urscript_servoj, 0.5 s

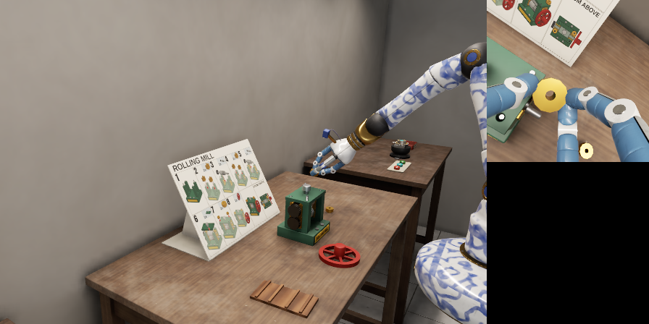R joints 57 27 36 114 62 16 -3, 603 -150 994, 71 16 -69, 15 -99 -8, 15, tips 0 -38 146, 5 2 146, -3 2 147. Torso joints 520. Base. Camera 100 1064 1402, 53 -80 -28, -83 -56 1
servoj([0.9931, 0.4662, 0.6214, 1.9860, 1.0900, 0.2787, -0.0515])
rq_move(228)
set_thumb([0.000, -0.038, 0.146])
set_index([0.005, 0.002, 0.146])
set_middle([-0.003, 0.002, 0.147])
set_torso([0.520])
set_base([0.000, 0.000, 0.0000])

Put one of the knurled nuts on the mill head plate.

servoj([0.4076, 0.2834, 0.2467, 1.9798, 0.4748, 0.4556, 0.6755])
rq_move(222)
set_thumb([0.000, -0.026, 0.143])
set_index([-0.010, -0.005, 0.137])
set_middle([0.012, -0.007, 0.136])
set_base([0.000, 0.000, -0.0002])
